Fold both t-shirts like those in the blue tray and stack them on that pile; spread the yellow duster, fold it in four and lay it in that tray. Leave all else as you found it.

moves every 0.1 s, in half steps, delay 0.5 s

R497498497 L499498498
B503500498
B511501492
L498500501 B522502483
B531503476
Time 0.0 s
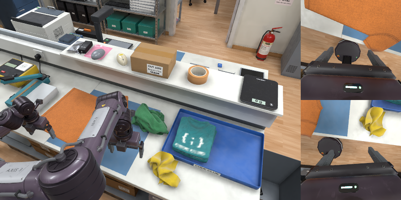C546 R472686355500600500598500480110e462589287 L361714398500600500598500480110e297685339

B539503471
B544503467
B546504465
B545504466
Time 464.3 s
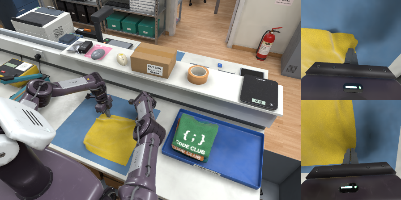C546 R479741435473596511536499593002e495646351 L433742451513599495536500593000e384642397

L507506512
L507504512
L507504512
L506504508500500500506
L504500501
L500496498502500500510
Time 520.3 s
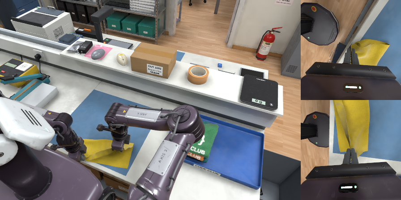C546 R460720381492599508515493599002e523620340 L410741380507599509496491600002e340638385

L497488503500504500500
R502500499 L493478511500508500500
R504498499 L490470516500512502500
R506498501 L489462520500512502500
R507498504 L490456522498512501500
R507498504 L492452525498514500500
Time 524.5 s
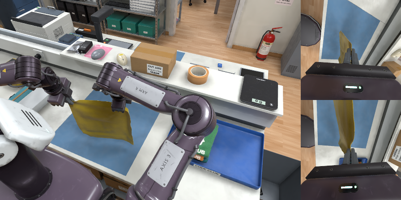C546 R466666400496594535514466593002e523594326 L408666408512594533514465593002e330606368

hold
hold
hold
hold
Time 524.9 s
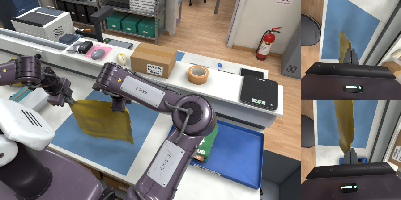C546 R466666400496594535514466593002e523594326 L408666409512594533514465593002e330606368

hold
hold
hold
hold
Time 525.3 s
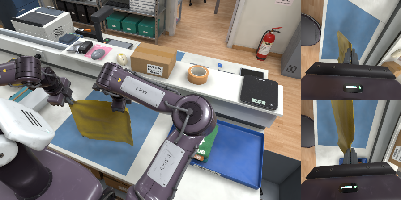C546 R466666400496594535514466593002e523594326 L408666409512594533514465593002e330606367

hold
hold
hold
hold
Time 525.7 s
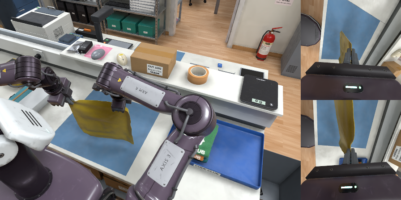C546 R466666400496594535514466593002e523594326 L408666409512594533514465593002e330606368

hold
hold
hold
hold
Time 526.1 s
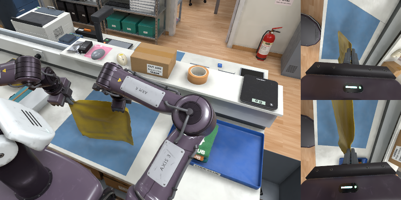C546 R466666400496594535514466593002e523594326 L408666409512594533514465593002e330606368

hold
hold
hold
hold
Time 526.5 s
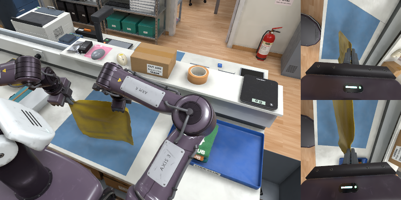C546 R466666400496594535514466593002e523594326 L408666409512594533514465593002e330606368

hold
hold
hold
R512498503500504500500 L511498513500504500500
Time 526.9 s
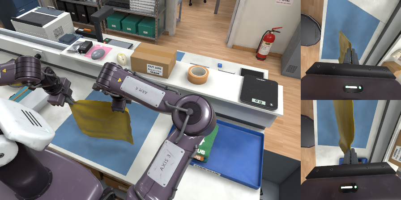C546 R466666400496594535514466593002e523594326 L408666409512594533514465593002e330606368

R521500507500508500500 L524498529500508500500
R528500511498512500500 L532500537500512500500
R530500512498514500500 L537500541498514500500
R529502509498514501500 L535500540498514501500e538478520
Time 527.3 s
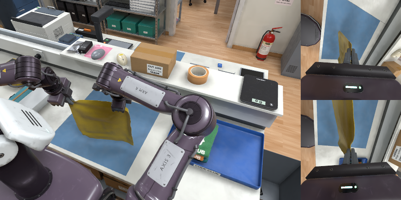C546 R466666400496594535514466593002e523594326 L408666409512594533514465593002e330606368

R527502507498514501500e494494500 L534500538498514501500
R528502505498514500500e488486497 L533500533498514500500
R524500504498514500500e489490501 L529502530498512501500
R520502503496512501500e495500505 L525502525498512501500
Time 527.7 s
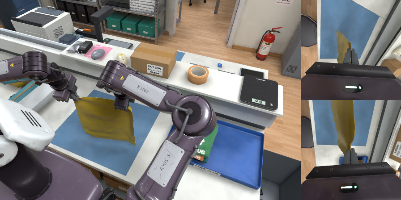C546 R471666403499594534520467592002e523595326 L414666415514594531520466592002e333604370

R516506502496510501500e496504507 L520504518498510501500
R509510496495508503500e498508508 L511508507498508501500
R503514488495506503500e500508506 L503514495495506503500
R496526474496504501500 L497526481495504503500
